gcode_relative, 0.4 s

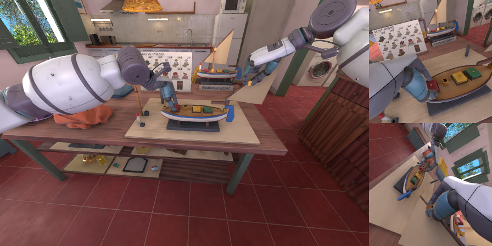R 822 -242 231, 41 3 -91, 8 99 7, 1, tips 22 44 153, 24 75 155, 9 56 79. L 782 91 127, 4 -35 -93, -100 1 -4, 18, tips 22 -31 154, 23 -83 155, 9 -54 91. Base. Camera 267 6 411, 79 6 -61, 7 -100 0

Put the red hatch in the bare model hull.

T1 G91 G1 X0.0 Y0.0 Z0.0 A0.0 B0.0 C0.0 S0.0
T2 G91 G1 X-0.1 Y-0.3 Z-3.6 A0.0 B0.0 C0.0 S14.1
